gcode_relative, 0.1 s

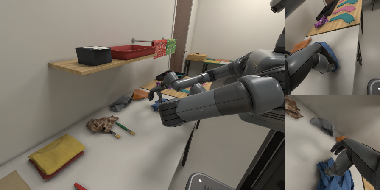R 590 -103 865, 0 -1 -100, 99 -11 0, 60, tips 17 8 123, 27 85 125, 6 85 125, -16 85 121. L 350 -150 832, -9 0 -100, -67 74 6, 0, tips 13 -41 123, 23 -46 124, 6 -53 127, -13 -47 121. Base. Camera 232 672 1317, 47 -77 -43, -85 -53 2

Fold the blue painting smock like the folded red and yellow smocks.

T1 G91 G1 X-1.2 Y1.2 Z-10.2 A0.0 B0.0 C0.0 S60.0
